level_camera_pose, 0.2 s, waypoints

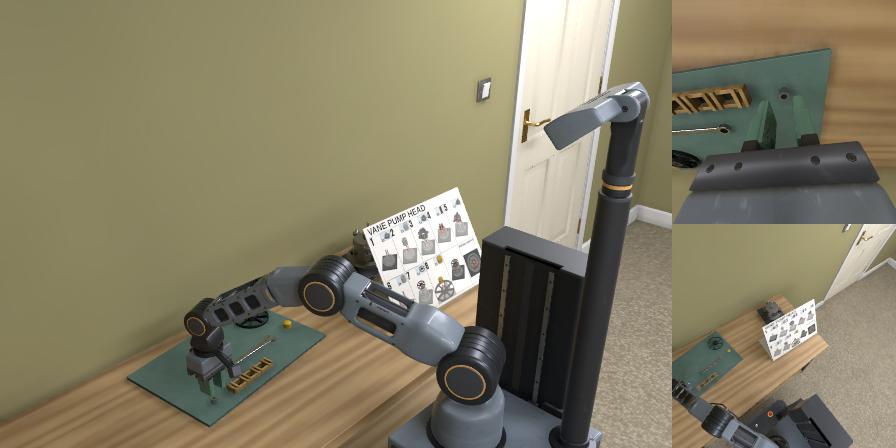R -310 1034 1283, -1 100 1, -57 0 -82, 24. Base. Camera 1097, -1 43 90, 100 2 0
R423758571499600501443500418024 B500500500

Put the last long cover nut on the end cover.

R423761571
